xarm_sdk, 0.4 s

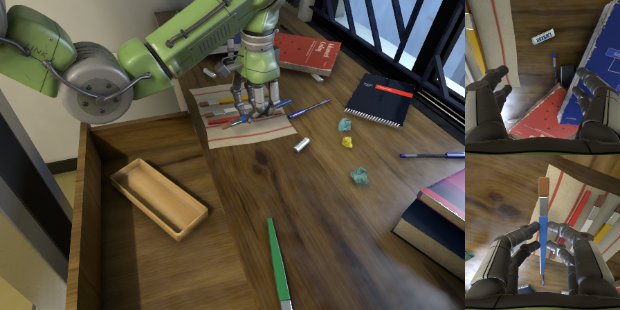R 476 -113 865, 0 -1 -100, -29 96 -1, 9, tips 18 -11 146, 18 14 146, -18 13 146, -18 -12 146. L 516 184 888, 0 0 -100, 4 100 0, 110, tips 18 63 147, 18 -63 147, -18 -63 147, -18 63 147. Base. Camera 265 -617 1256, 22 69 -69, 95 -30 0
right.set_servo_cartesian([475.5, -112.7, 865.1, -179.6, 0.1, -163.2])
right.set_gripper_position(59)
right.move_thumb(18.3, -10.6, 146.2)
right.move_index(18.4, 14.1, 146.0)
right.move_middle(-18.4, 12.7, 146.1)
right.move_ring(-18.4, -12.1, 145.9)
left.set_servo_cartesian([516.1, 183.7, 888.1, 179.9, 0.2, 177.9])
left.set_gripper_position(744)
left.move_thumb(18.4, 63.2, 146.7)
left.move_index(18.4, -63.2, 146.9)
left.move_middle(-18.4, -63.0, 146.6)
left.move_ring(-18.4, 63.1, 146.7)
base.move(0.0, 0.0, 0.0)

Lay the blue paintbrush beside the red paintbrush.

right.set_servo_cartesian([467.4, -48.6, 843.6, -180.0, -0.1, -181.6])
right.set_gripper_position(0)
right.move_thumb(18.3, 0.6, 141.0)
right.move_index(18.4, -2.1, 139.6)
right.move_middle(-18.4, -3.9, 138.8)
right.move_ring(-18.4, 2.6, 139.4)
left.set_servo_cartesian([516.3, 184.0, 888.0, 179.9, 0.2, 177.9])
left.set_gripper_position(747)
left.move_thumb(18.4, 63.3, 146.7)
left.move_index(18.4, -63.5, 146.8)
left.move_middle(-18.4, -63.3, 146.5)
left.move_ring(-18.4, 63.5, 146.7)
base.move(0.1, 0.0, 0.0)
